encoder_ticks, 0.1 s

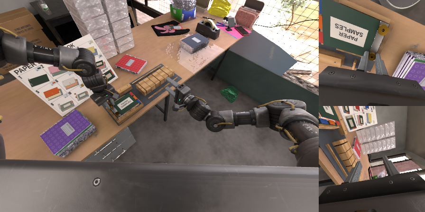R joints 54 33 -109 107 48 -19 -42, 554 -33 935, 73 68 0, 0 0 100, 60. L joints 97 35 -128 106 -56 -3 -151, 484 285 834, 0 0 -100, -77 63 0, 20. Torso joints 747. Base. Camera 119 2 1427, 52 1 -85, 2 -100 0
2666,2425,807,3270,2591,1827,1567,60,3149,2444,596,3252,1409,2011,327,20,747,0,0,2048

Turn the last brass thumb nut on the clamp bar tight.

2666,2425,807,3270,2591,1827,1567,60,3151,2442,596,3252,1408,2012,321,0,747,0,0,2048
